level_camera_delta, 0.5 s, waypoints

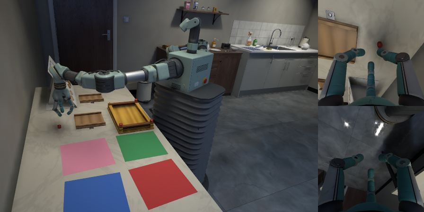R 134 573 1800, 0 100 0, -93 0 -36, 42, tips 0 -29 147, 25 15 146, -25 14 147. L -490 600 1082, 1 100 1, -40 1 -92, 34, tips 0 25 147, 21 -13 146, -22 -12 146. Base. Camera 693, 4 43 90, 100 -9 0

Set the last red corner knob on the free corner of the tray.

R500500500500500500499t500500500i500500500m500500500 L475542478499500501501t500499501i499501500m500500500 B500500500
